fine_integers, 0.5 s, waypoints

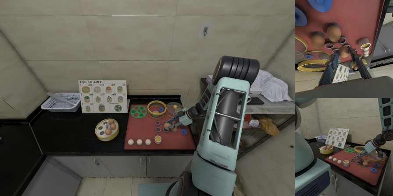R 475 -36 82, 12 62 -78, -98 21 1, 41. Base. Camera 4 133 763, 75 -2 -66, -2 -100 0
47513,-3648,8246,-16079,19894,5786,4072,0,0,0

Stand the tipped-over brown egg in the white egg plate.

47645,-2555,12488,-16193,19822,5799,3774,-5,-16,0
